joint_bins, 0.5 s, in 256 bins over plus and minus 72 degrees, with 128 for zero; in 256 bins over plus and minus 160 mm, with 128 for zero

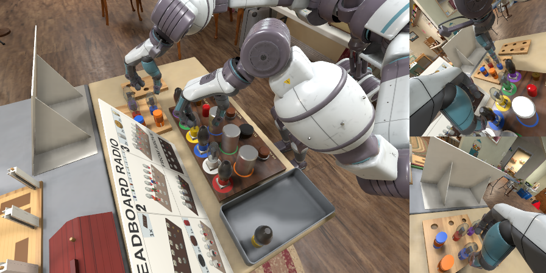R joints 127 11 -80 72 50 -105 94, 922 29 146, 0 0 -100, 75 -66 0, 48, tips 22 24 153, 30 92 155, 6 92 155. L joints 96 46 -34 104 65 -90 12, 798 252 166, 0 1 -100, -89 46 0, 47, tips 22 -24 153, 30 -92 154, 6 -92 154. Torso joints 281. Camera 921 612 562, -21 -59 -78, -95 33 1

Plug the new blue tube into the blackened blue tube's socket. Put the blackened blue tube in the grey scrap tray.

122 129 127 130 124 131 131 102 128 128 128 128 128 128 128 128 128 119 129 128 130 124 135 127 102 128 128 128 128 128 128 128 128 128 128
